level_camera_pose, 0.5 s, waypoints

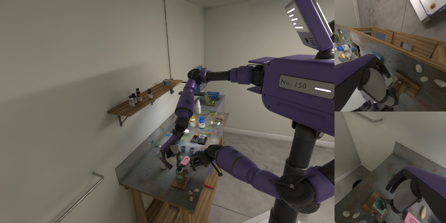R -30 883 1004, 21 91 -36, -92 30 23, 40, tips 26 49 217, 42 115 219, 11 115 220, -17 70 116, -37 69 104. L 69 940 981, -84 54 3, -37 -54 -75, 29, tips 27 -43 202, 27 -121 204, 11 -76 126, -17 -71 113, -38 -70 99. Camera 1015, -4 40 92, 100 9 0
R493721501521591464408530523040t500500500i500500500m500500500r500500500l500500500 L517735495416554503463446425029t500500500i500500500m500500500r500500500l500500500

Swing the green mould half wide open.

R493723501518592465407528524025t501506500l501500500 L516730491422559520458474413036t498505504i499497504m499500504r499500502l501500504
